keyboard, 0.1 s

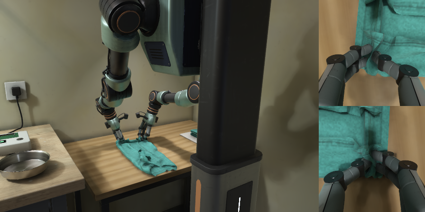R -87 497 1285, -34 94 -5, -40 -10 91, 1, tips 0 -9 146, 12 7 147, -12 11 146. L -195 497 1242, 28 93 23, 40 11 -91, 0, tips 0 7 145, 12 -7 148, -12 -10 146. Base. Camera 520, 0 24 97, 100 -1 0

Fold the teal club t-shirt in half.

R> r3 x1 L> d1 r3 i1 q1 l1
